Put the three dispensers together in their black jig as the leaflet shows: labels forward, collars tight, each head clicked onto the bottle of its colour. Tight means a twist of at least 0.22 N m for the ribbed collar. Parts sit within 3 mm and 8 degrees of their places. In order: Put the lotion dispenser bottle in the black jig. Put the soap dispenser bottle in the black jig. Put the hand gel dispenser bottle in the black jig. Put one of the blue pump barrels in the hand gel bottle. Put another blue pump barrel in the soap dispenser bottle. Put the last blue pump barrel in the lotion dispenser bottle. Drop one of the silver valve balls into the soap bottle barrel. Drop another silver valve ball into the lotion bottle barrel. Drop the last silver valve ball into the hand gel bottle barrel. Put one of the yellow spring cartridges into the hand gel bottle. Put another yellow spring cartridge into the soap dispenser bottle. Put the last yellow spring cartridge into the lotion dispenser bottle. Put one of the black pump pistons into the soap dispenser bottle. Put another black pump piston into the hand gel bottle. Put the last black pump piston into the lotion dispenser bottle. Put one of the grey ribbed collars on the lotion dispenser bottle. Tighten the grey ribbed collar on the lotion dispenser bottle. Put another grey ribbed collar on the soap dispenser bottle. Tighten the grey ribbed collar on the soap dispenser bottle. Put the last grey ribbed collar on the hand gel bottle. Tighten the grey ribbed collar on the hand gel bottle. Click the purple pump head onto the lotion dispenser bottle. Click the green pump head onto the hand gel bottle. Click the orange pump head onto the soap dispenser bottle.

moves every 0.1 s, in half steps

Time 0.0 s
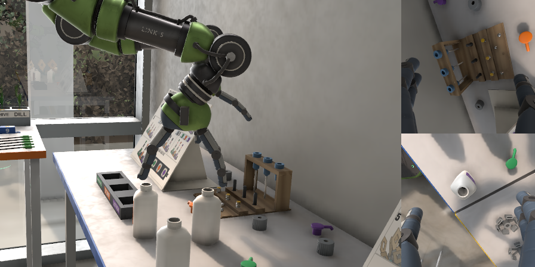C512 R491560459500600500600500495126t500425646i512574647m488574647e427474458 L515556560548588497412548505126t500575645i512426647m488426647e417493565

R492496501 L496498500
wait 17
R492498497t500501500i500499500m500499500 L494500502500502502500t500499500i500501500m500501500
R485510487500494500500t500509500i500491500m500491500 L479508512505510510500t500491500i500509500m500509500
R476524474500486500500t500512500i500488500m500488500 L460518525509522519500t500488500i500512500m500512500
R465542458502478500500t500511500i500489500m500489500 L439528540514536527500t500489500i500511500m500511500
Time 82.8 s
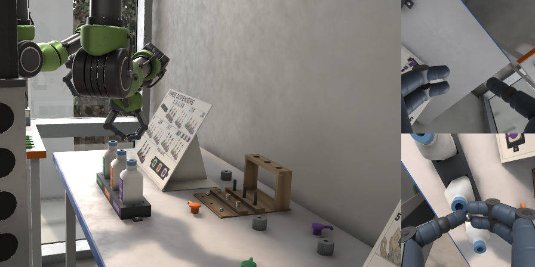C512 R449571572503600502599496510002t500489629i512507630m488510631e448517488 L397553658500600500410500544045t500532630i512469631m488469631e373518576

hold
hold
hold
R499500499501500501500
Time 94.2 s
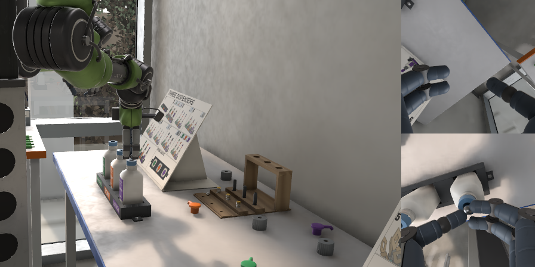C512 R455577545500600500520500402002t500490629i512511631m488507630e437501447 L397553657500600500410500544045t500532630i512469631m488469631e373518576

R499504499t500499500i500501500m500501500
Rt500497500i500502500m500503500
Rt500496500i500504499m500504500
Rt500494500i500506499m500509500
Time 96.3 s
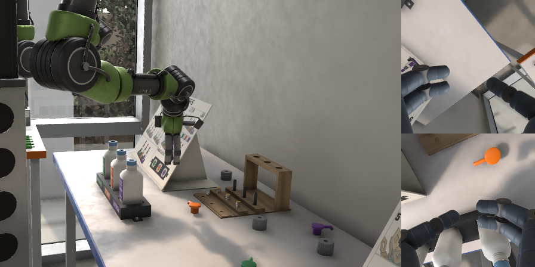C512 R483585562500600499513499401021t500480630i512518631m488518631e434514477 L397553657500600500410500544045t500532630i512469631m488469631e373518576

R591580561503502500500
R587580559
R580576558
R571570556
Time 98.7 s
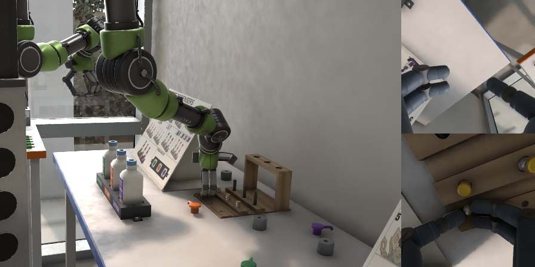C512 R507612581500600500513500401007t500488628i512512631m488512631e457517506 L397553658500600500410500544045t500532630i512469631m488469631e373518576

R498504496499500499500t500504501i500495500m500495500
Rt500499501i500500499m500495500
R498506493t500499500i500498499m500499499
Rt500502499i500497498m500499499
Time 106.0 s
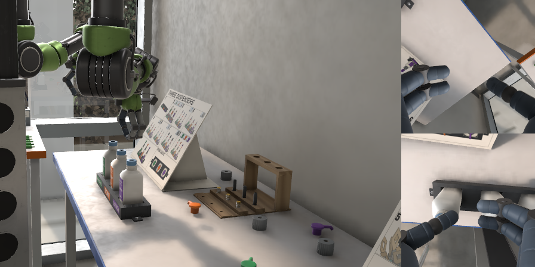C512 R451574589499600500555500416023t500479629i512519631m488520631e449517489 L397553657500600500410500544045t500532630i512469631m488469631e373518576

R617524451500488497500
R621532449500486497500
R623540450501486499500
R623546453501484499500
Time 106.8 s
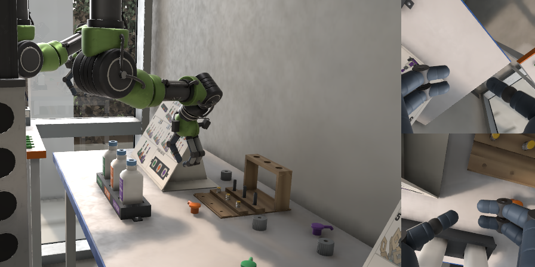C512 R492589575499600502567502426023t500479629i512519631m488520631e448518495 L397553658500600500410500544045t500532630i512469631m488469631e373518576

R607558493500490497500
R599556505497492497500
R587554521494496495500
R573548530494498495500
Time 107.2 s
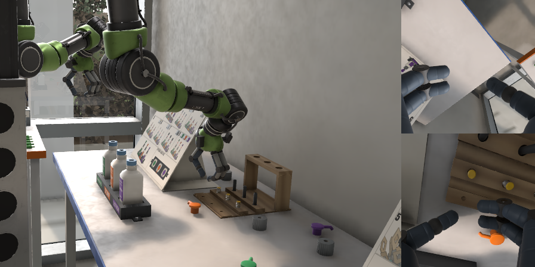C512 R509599577501600501571500429023t500479629i512519631m488520631e459517506 L397553657500600500410500544045t500532630i512469631m488469631e373518576

R556542536493498493500
R542532534493500493500
R523520525
hold
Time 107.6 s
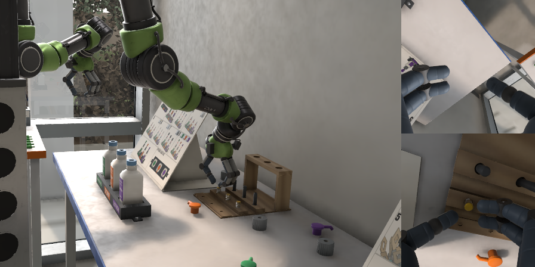C512 R516605582503600497571495429023t500479629i512519631m488520631e468515516 L397553658500600500410500544045t500532630i512469631m488469631e373518576

hold
hold
hold
hold
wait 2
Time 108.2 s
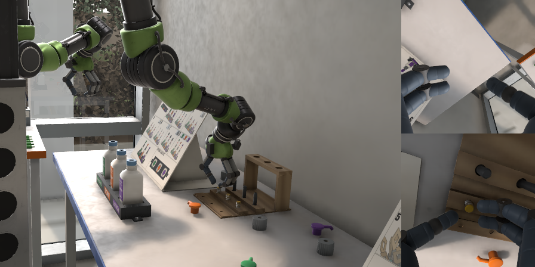C512 R516605582504600497571495429023t500479629i512519631m488520631e469514516 L397553657500600500410500544045t500532630i512469631m488469631e373518576

R500500500
hold
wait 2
R499502499
R499508499499498501500
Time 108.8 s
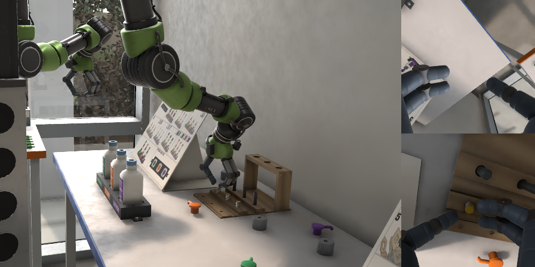C512 R516605582504600497571495429023t500479629i512519631m488520631e469514516 L397553657500600500410500544045t500532630i512469631m488469631e373518576

R499514499
R500518497
R500518497500500500500
R500514497t500504500i500496500m500496500
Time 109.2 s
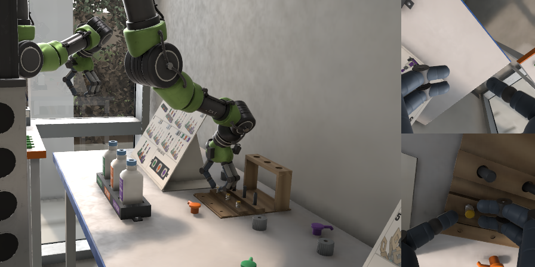C512 R516608582503600496571495430023t500479629i512519631m488520631e471514518 L397553658500600500410500544045t500532630i512469631m488469631e373518576

R500510500i500495500m500495500
R499506499t500504500i500495500m500495500
Rt500504500i500495500m500495500
Rt500504500i500495500m500495500
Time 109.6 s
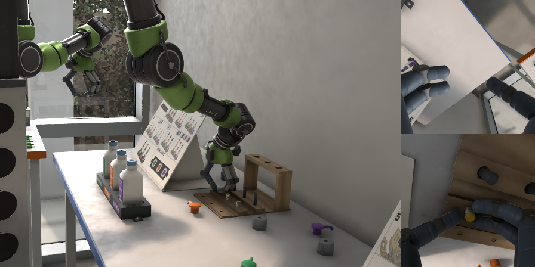C512 R516609582503600496571495430012t500485629i512513631m488514631e471513519 L397553657500600500410500544045t500532630i512469631m488469631e373518576

Rt500504500i500495500m500495500
Rt500504500i500495500m500495500
Rt500504500i500495500m500495500
Rt500504500i500495500m500495500
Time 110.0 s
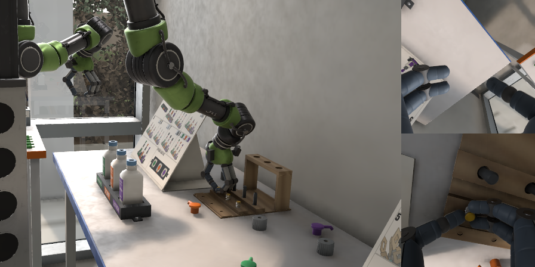C512 R516609582503600496571495430003t500488629i512509631m488509631e471513519 L397553657500600500410500544045t500532630i512469631m488469631e373518576

Rt500500499i500499499m500499499
Rt500502498i500499498m500499498
Rt500503498i500498498
Rm500498499
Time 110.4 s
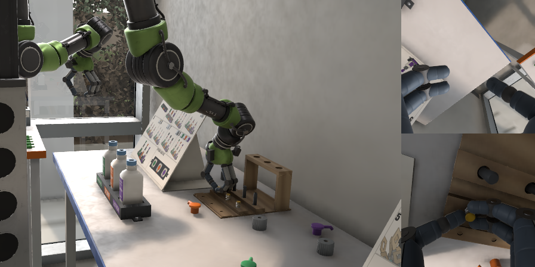C512 R516609582503600496571495430002t500489629i512508630m488508630e471513519 L397553657500600500410500544045t500532630i512469631m488469631e373518576

R499496499
R499490499
R499482499
R499470499
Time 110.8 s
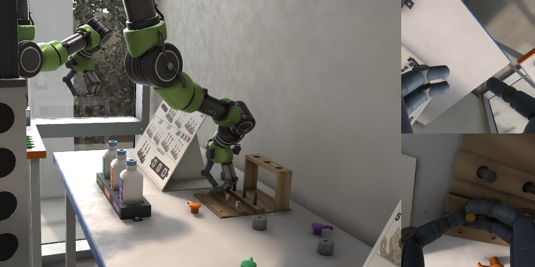C512 R516608582503600497571495430001t500489629i512508630m488508630e471514518 L397553657500600500410500544045t500532630i512469631m488469631e373518576

R488458492501502501500
R470448480504504501500
R444440469506508503500
R422434463507510504500
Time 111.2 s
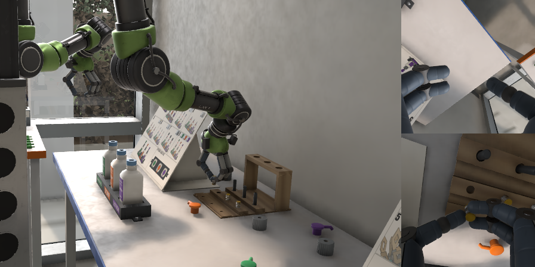C512 R512600580503600498570497428001t500489629i512508630m488508630e464516511 L397553658500600500410500544045t500532630i512469631m488469631e373518576

R403430467506512503500
R390430477504512501500
R381432493501512501500
R376434507501510501500
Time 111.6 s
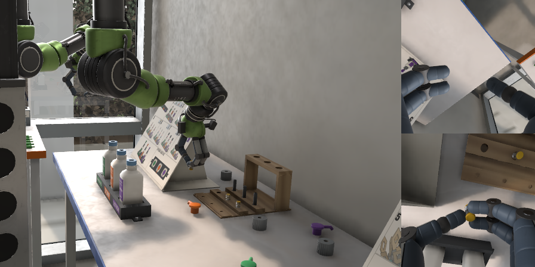C512 R492587576502600501564499423001t500489629i512508630m488508630e450518498 L397553657500600500410500544045t500532630i512469631m488469631e373518576

R375440520500508503500
R375444528499506501500
R375448534499502501500
R373452540497498500500
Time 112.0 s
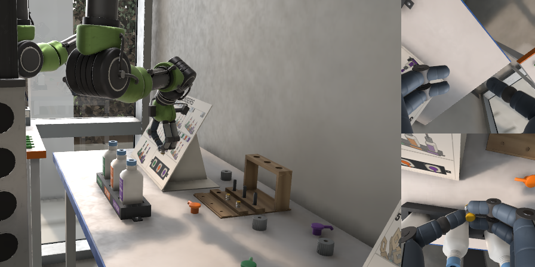C512 R471578581502600500562498421001t500489629i512508630m488508630e446517489 L397553658500600500410500544045t500532630i512469631m488469631e373518576

R373456545499494499500
R374460550499490499500
R377464550499488499500
R381470551499488499500
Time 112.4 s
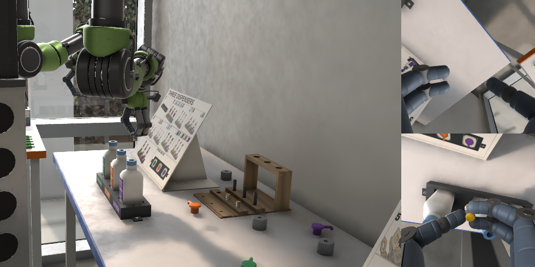C512 R450571590504600498566496425001t500489629i512508630m488508630e449518491 L397553658500600500410500544045t500532630i512469631m488469631e373518576

R394480546497488497500
R409490539497488497500
R434502526497492497500
R462512514
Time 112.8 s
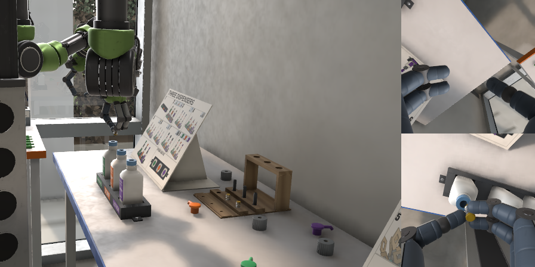C512 R436570596507600496570493429001t500489629i512508630m488508630e450518499 L397553658500600500410500544045t500532630i512469631m488469631e373518576

R485516505
hold
hold
hold
hold
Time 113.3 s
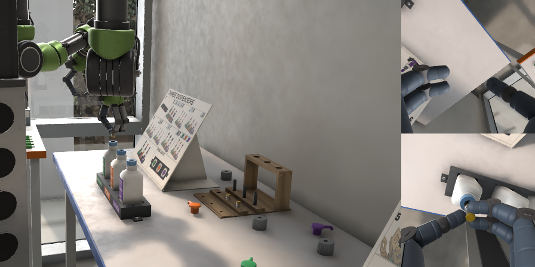C512 R435572597506600496570493429001t500489629i512508630m488508630e450518500 L397553658500600500410500544045t500532630i512469631m488469631e373518576

R500502497497500500500
R500506497
R499510499497500500500
R499512499
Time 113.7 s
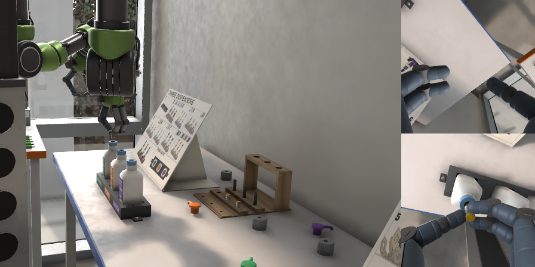C512 R435573597506600495570492429001t500489629i512508630m488508630e450518501 L397553658500600500410500544045t500532630i512469631m488469631e373518576

R498514496
R498512496
R500512497
R500510497
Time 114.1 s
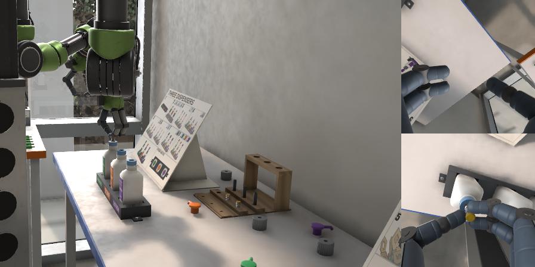C512 R435575597506600494570492429001t500489629i512508630m488508630e450518501 L397553658500600500410500544045t500532630i512469631m488469631e373518576

R500510497
R500510497
hold
R499504499
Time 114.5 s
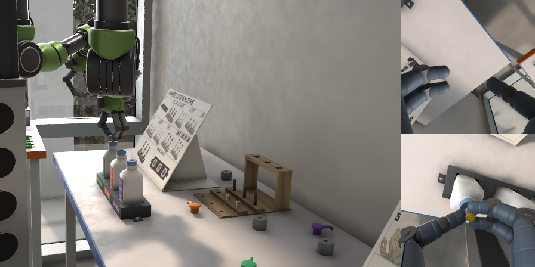C512 R435577597506600494570492429001t500489629i512508630m488508630e450518501 L397553658500600500410500544045t500532630i512469631m488469631e373518576

hold
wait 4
R500498497
R501498496
hold
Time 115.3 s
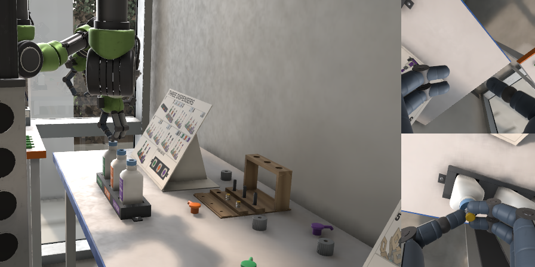C512 R435577596506600494570492429001t500489629i512508630m488508630e450518501 L397553658500600500410500544045t500532630i512469631m488469631e373518576

hold
hold
R499498499t500502499
R499496499t500501500i500499500m500499500
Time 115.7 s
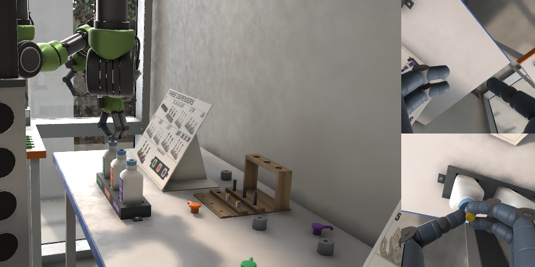C512 R435577596506600494570492429001t500489629i512508630m488508630e450518501 L397553658500600500410500544045t500532630i512469631m488469631e373518576

Rt500499500i500501500m500501500
R500496497t500498500i500502500m500502500
R500494497t500496500i500504500m500504500
R500488497t500495500i500505500m500505500
